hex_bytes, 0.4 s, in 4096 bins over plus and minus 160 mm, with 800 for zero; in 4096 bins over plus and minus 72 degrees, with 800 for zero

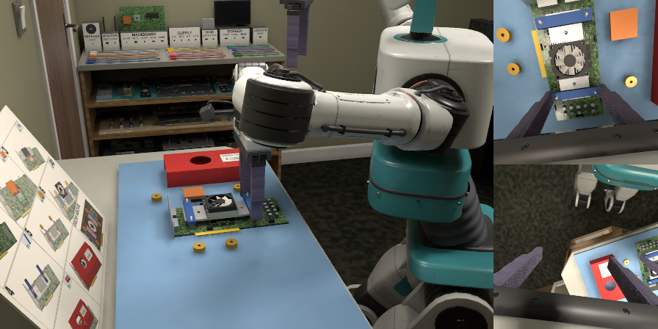R 124 267 1227, 0 100 0, -26 0 -97, 128. L 10 498 912, 0 100 0, -22 0 98, 89. Base. Camera 1393, 0 41 91, 100 0 0

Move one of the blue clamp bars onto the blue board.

8008008008008008000007FF800758800800800662800800800
